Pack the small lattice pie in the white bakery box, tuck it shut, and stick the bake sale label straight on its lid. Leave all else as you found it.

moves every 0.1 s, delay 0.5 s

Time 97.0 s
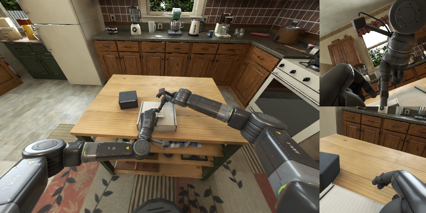C544 R501620383449585511496485599096t519481621i524606624m507606626r490540566l478539560e590582306 L498616354528552580509582443013t514475625i515437625m507456572r490460566l478460559e412594285

Rt492512502
Rt491511502 Lt503494498
Rt491510501
L500499498
Rt491507501 Lt502496499
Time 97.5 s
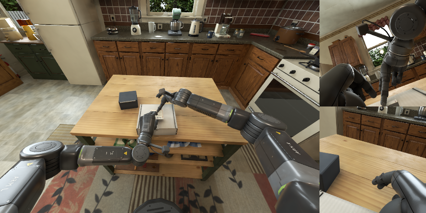C544 R501620384449585511496484599096t522485622i524606624m507606626r490540566l478539560e590582306 L498616350528552580509582444010t515472625i515437625m506456574r490460566l479460559e411594284

Rt493506500
Rt492505500 Lt502498500
Rt491506501 Lt499502501
Lt498503501
Rt490506501
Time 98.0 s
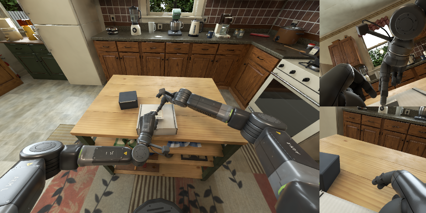C544 R501619384449585511496485599096t522487622i524606624m507606626r490540566l478539560e590582307 L498615350529552580509582443006t516468623i515437625m506456574r490460566l479460559e411594285

Lt499502500
hold
Rt490506501
hold
Rt489506501
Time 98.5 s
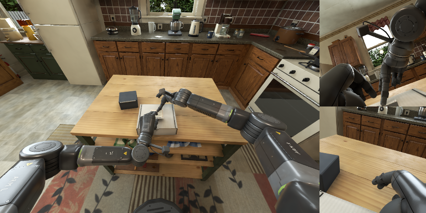C544 R501619384449585512496484599096t522487622i524606624m507606626r490540566l478539560e590582307 L498615350529552580509582443008t515469624i515437625m506456574r490460566l479460559e410594285

hold
hold
Rt489507501
hold
Rt488507501
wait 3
R501509500
Rt488506500
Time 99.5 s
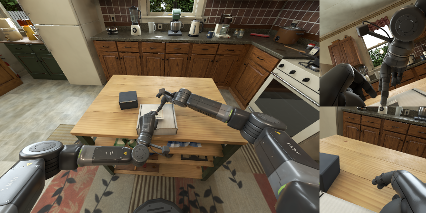C544 R500619384449585512496484599096t520487622i524606624m507606626r490540566l478539560e590582307 L498615350529552580509582443009t515470624i515437625m506456574r490460566l479460559e410594285

hold
hold
Rt488506501
Rt489506501
hold
Rt488507501
Rt488506500
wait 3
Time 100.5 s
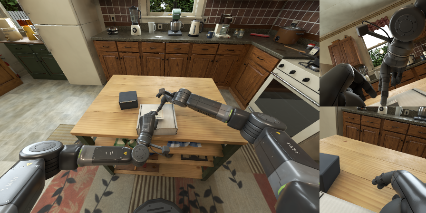C544 R500619384449585512496484599096t520487622i524606624m507606626r490540566l478539560e590582307 L498615350529552580509582443009t515470624i515437625m506456574r490460566l479460559e411594285

hold
Rt489505500
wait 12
Rt488505500
hold
hold
hold
hold
hold
hold
hold
hold
R501511501
R501512502t487506500
R501513502 L500501499498500500500
L500501499496500500500
R502513502 L499500499495500500500
L499499498494500500500
L499499497494500500500
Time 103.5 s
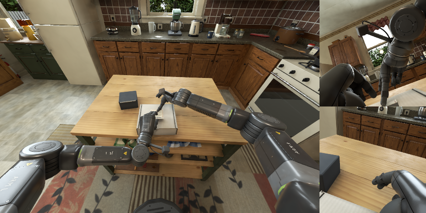C544 R500619384448585512496484599096t520487622i524606624m507606626r490540566l478539560e590582307 L498615350529552580509582443009t515470624i515437625m506456574r490460566l479460559e410594285

L500500497494500500500
L500500496494500500500
L500500494493500500500e498492503
R501513502 L500500494494500500500
L500501496496500500500
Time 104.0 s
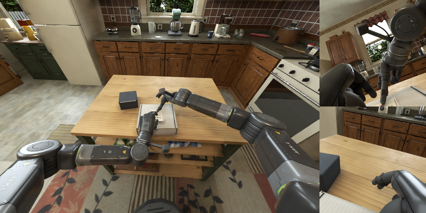C543 R500619384448585511496485599096t520487622i524606624m507606626r490540566l478539560e589582307 L498615348529559575509577436009t515470624i515437625m506456574r490460566l479460559e409593285

hold
hold
Rt486507501
hold
hold
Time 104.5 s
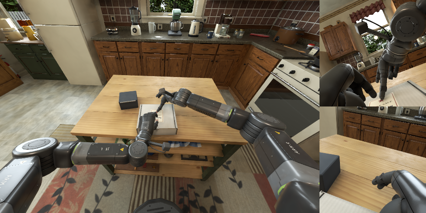C543 R500620384448585511496485599096t520487622i524606624m507606626r490540566l478539560e589582307 L498614345529566569509570429009t515470624i515437625m506456574r490460566l479460559e408591286

L500501500
hold
hold
hold
hold
Rt486507500
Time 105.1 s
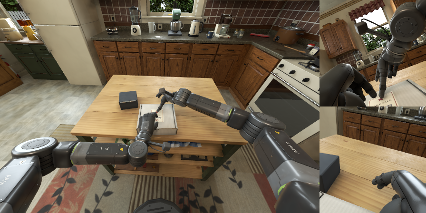C543 R500619384448585511496485599096t520486622i524606624m507606626r490540566l478539560e589582307 L498614345529567569509570429009t515470624i515437625m506456574r490460566l479460559e408591286

hold
hold
hold
Rt487507500
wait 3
Rt487507501
Rt488507501
hold
Rt487508501
hold
Rt487507500
hold
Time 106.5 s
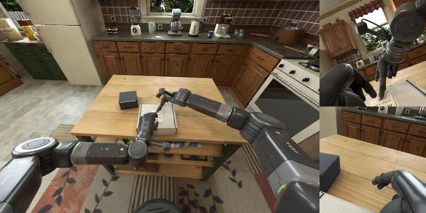C543 R500620384448585511496485599096t520486622i524606624m507606626r490540566l478539560e589582307 L498614345529567569509570429009t515470624i515437625m506456574r490460566l479460559e408591286

hold
Rt488507501
hold
hold
hold
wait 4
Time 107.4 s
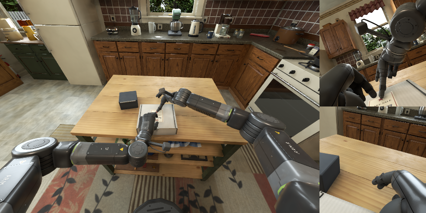C543 R500620384448585511496485599096t521486622i524606624m507606626r490540566l478539560e589582307 L498614345529567569509570429009t515470624i515437625m506456574r490460566l479460559e408591286

Rt487507500
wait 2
R501511500t489506500 L499501500
R500509500 L498499499i500499500
R498505498 L496497497
R497501495 L494496494t500502500i500497500
R497500486 L491496489t500508500i500492500
R498501476 L488496484t500503500i500498500
R498502471t495500500 L484495485t500506500i500494500e483493492
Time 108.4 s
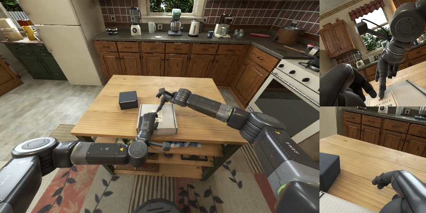C543 R500619384449585511496485599096t520488622i524606624m507606626r490540566l478539560e589582307 L498614345529567569509570429009t515470624i515437625m506456574r490460566l479460559e408590286

R499503472t497498500 L482495488t500506500i500494500e481490492
R498503476t499498500 L479493494e479488491
R499504480t500498499 L477493498e478487489
R499504482500500500500t501498499 L476492501
R499503485t501497499 L477492501
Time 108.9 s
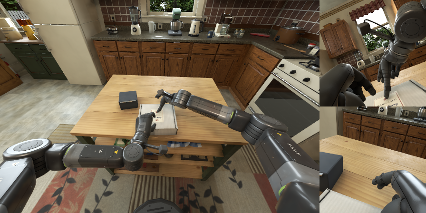C544 R499618377449585513496483599096t512495623i524606624m507606626r490540566l478539560e593584304 L494612339529567569509570429017t515475624i515431625m506456574r490460566l479460559e403589281

R499503496t501497500 L476493503
R500503510t501497500e496495505 L476494505
R499503520t501499500e493492508 L476496507
R499502526 L475496508
R499501527 L475496508e482484484
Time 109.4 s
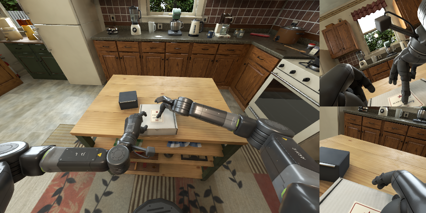C544 R499618367449585513497483598096t513495623i524606624m507606626r490540566l478539560e596586301 L482607337529567569509570429026t515481624i515425625m506456574r490460566l479460559e392583275

R501500527 L475496507e484484484
R500501521 L480497505e488488487
R501501516 L485498504
R500501508t498501500 L492498502
R501501503
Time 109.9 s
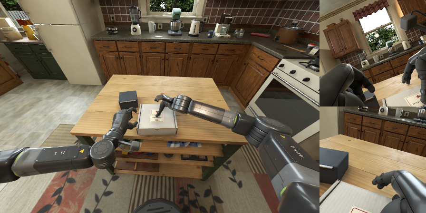C544 R498618375449585513496483599096t517490622i524606624m507606626r490540566l478539560e592583305 L470604341529567569509570429026t515481624i515425625m506456574r490460566l479460559e382577267

hold
Rt497501500
hold
hold
Rt497501500
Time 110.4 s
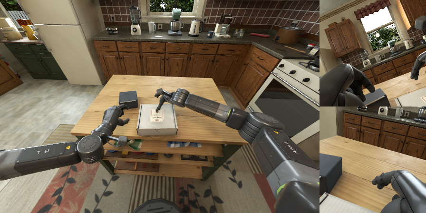C544 R498618383449585513496483598096t516491622i524606624m507606626r490540566l478539560e588582307 L462602343529567569509570429026t515481624i515425625m506456574r490460566l479460559e378574263

L502502500
hold
hold
hold
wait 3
Rt496501500
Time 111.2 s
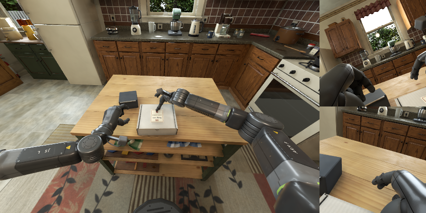C544 R498618383449585513497483598096t516491622i524606624m507606626r490540566l478539560e588582307 L462603343529567569509570429026t515481624i515425625m506456574r490460566l479460559e379574263

R501500500 L499500499t500504500i499496500
R502493500 L494498500t500509500i499491500
R505485499 L489496500t500503500i500497500
R512475497t501498501 L483493501t500506500i500495500
R522472495t502496501 L479492501t500503500i500498500
R535475493 L478493501t500508500i500492500
R545480490e537482483 L480494501t500502500i500498500
R550482489t501500500 L482494501t500506500i500494500
R550483489 L482494502t500503500i500498500e492487487
R548483490 L482495502t500508500i500493500
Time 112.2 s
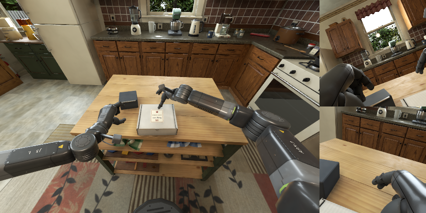C544 R505608382450585513497482598096t514488623i524606624m507606626r490540566l478539560e594578306 L454599344529567569509570429039t515490624i515417625m506456574r490460566l479460559e375571258

R543485491 L483495501t500503500i500498500
R532489493 L488497500t500506500i500493500
R519493495 L493498500t500510500i500490500
R508498498 L497500500t500512498i500488498
hold
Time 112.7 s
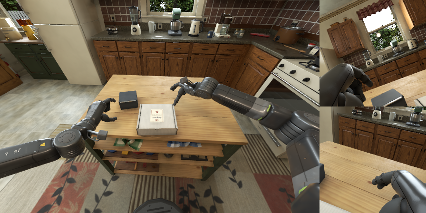C544 R527600378450585514497482598096t515488623i524606624m507606626r490540566l478539560e612570295 L445596345529567569509570429049t515497624i515410625m506456574r490460566l479460559e370567250

hold
Lt500502500
hold
hold
hold
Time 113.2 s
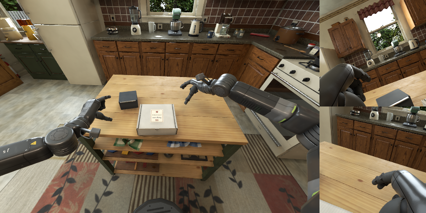C544 R537596376449585513496482598096t515488623i524606624m507606626r490540566l478539560e618568289 L442595346529567569509570429070t515510623i515396624m506456574r490460566l479460559e369566247

R500500499
hold
hold
hold
hold
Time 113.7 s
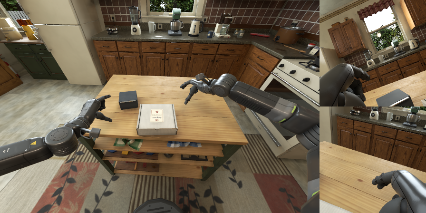C544 R537596376449585513496483598096t515488623i524606624m507606626r490540566l478539560e618568289 L442595346529567569509570429072t515512623i515395623m506456574r490460566l479460559e369566247

hold
hold
hold
hold
hold
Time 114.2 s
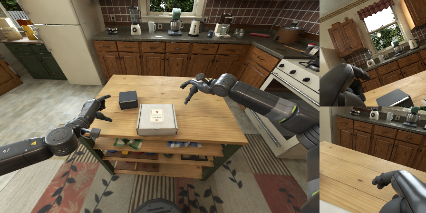C544 R537596376449585513496483598096t515488623i524606624m507606626r490540566l478539560e618568290 L442595346529567569509570429072t515512623i515395623m506456574r490460566l479460559e369566247

hold
hold
hold
hold
hold
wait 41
done
